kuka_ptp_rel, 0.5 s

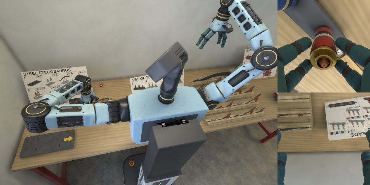R joints 7 140 24 86 144 -115 -73, 328 -341 532, 0 0 -100, 0 100 0, 112, tips 19 -66 131, 19 66 131, -19 66 131, -19 -66 131. L joints 38 106 -48 133 -87 75 -10, 319 375 139, 0 0 -100, 75 -66 0, 31, tips 19 23 131, 19 -24 131, -19 -24 131, -19 24 131. Torso joints 776. Base. Camera -313 217 922, 66 -17 -74, -20 -98 5

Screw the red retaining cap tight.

R: PTP_REL {A1 0.00, A2 -0.08, A3 -0.05, A4 0.21, A5 -0.04, A6 0.16, A7 0.06}
L: PTP_REL {A1 0.95, A2 -0.63, A3 -1.07, A4 -0.13, A5 -0.72, A6 0.53, A7 59.90}
L: GRIP(31.4)
SET_torso({t1 1.0})
